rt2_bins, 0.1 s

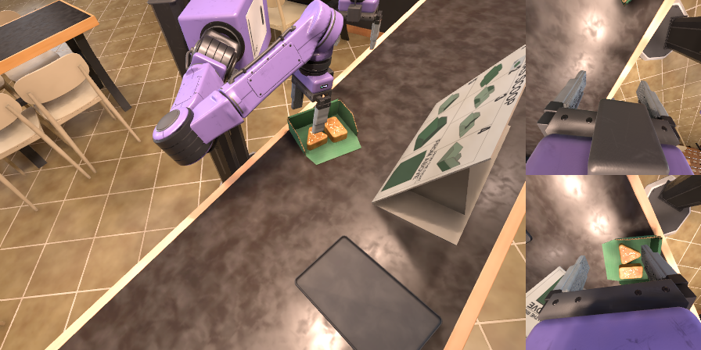R 317 -342 153, -12 -9 -99, -58 81 0, 94. L 424 -42 172, 0 0 -100, -96 27 0, 94. Base. Camera 390 -897 647, -23 58 -78, 97 19 -15

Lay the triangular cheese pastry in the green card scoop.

0 127 120 131 131 123 127 0 128 128 128 128 128 128 0 128 128 128
